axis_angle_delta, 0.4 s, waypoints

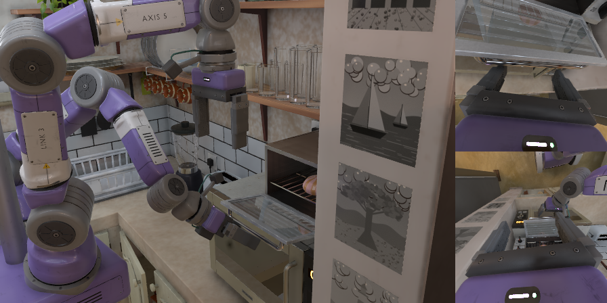R 273 -375 309, 0 0 -100, 0 100 0, 94. L 397 -300 10, 70 -33 -63, -29 -94 16, 94. Camera -209 -945 544, 62 71 -34, 74 -67 -3

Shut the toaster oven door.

right position: 0.0 0.0 0.0
left position: 0.5 0.0 5.8; rotation: 0.49 0.85 0.18 0.4; gripper: 9.4
